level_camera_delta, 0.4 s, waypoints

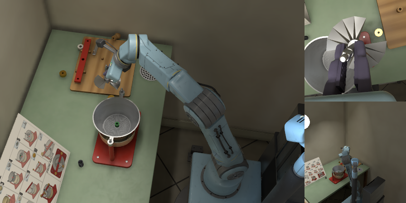R -111 1174 903, -56 82 11, 21 0 98, 11. Base. Camera 1473, 4 84 55, 100 -4 0

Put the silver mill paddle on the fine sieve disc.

R521543425500455500489 B500500500
